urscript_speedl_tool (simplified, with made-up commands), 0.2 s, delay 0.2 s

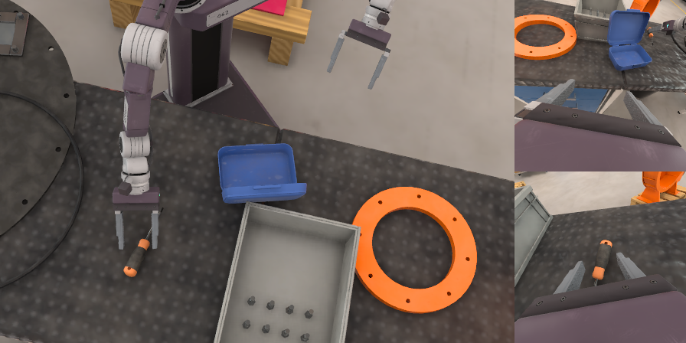R -161 1530 454, 4 64 -77, -100 1 -4, 72. L 392 1417 912, -30 65 -70, -92 0 39, 110. Camera 1576, 9 91 40, 100 -9 0

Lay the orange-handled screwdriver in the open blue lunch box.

right: speedl(in_tool([-0.007, 0.000, 0.055, 0.00, 0.00, 0.00]), a=5)
right: rq_move(88)
left: speedl(in_tool([0.000, 0.000, 0.000, 0.00, 0.00, 0.00]), a=5)
left: rq_move(0)
